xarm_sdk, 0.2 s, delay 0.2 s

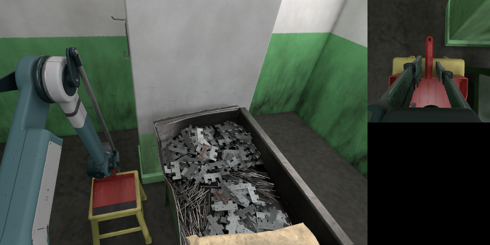R 715 504 463, 23 24 -94, 71 -70 0, 44. Camera 185 -266 1561, 68 38 -63, 52 -85 6
arm.set_servo_cartesian([715.4, 503.9, 462.5, -179.9, -19.5, 45.3])
arm.set_gripper_position(226)

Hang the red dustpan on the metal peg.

arm.set_servo_cartesian([715.8, 504.3, 462.6, -180.0, -19.0, 45.3])
arm.set_gripper_position(23)
